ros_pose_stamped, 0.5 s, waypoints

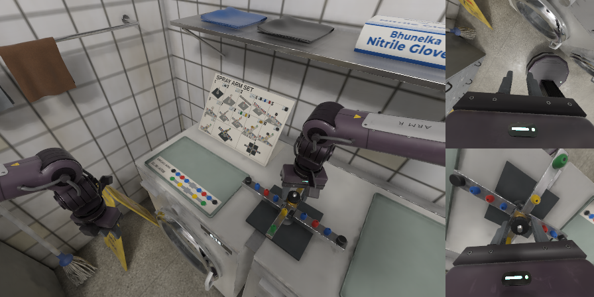R 513 -170 141, 0 0 -100, -2 100 0, 49. L 366 370 78, -1 -1 -100, -5 -100 1, 30. Base. Camera 138 10 676, 72 8 -69, 11 -99 0
right_pose: {position: {x: 0.5130, y: -0.1700, z: 0.1413}, orientation: {x: 0.012, y: -1.000, z: -0.002, w: 0.000}}
right_gripper: {position: 0.0486}
left_pose: {position: {x: 0.3656, y: 0.3699, z: 0.0782}, orientation: {x: 1.000, y: -0.026, z: -0.006, w: 0.005}}
left_gripper: {position: 0.0299}
base: {forward: 0.0000, left: 0.0000, turn_left: 0.000}

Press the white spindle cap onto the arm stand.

right_pose: {position: {x: 0.4991, y: -0.1842, z: 0.1929}, orientation: {x: 0.040, y: -0.999, z: 0.003, w: 0.000}}
right_gripper: {position: 0.0327}
left_pose: {position: {x: 0.3655, y: 0.3701, z: 0.0782}, orientation: {x: 1.000, y: -0.026, z: -0.006, w: 0.004}}
base: {forward: 0.0000, left: -0.0001, turn_left: 0.000}
